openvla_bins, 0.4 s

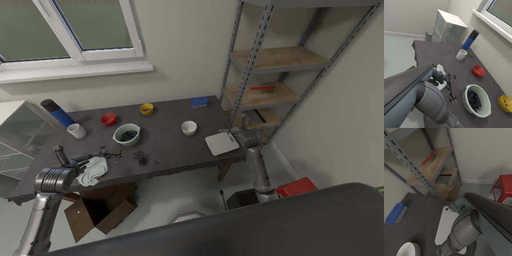R 226 16 786, -53 -4 84, 85 -1 53, 114, tips 18 -13 147, 25 124 148, 5 125 149, -15 125 145, -33 123 122. L -502 134 657, 25 -19 95, 93 -21 -29, 114, tips 18 13 147, 25 -124 148, 5 -124 149, -15 -125 145, -33 -123 122. Camera 839, 0 -64 -76

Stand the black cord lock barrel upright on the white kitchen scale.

128 128 128 128 128 128 255 128 128 128 128 128 128 128 128 128 128 128 128 128 128 128 128 128 128 128 128 128 222 128 128 128 124 128 128 128 170 114 128 167 122 130 149 134
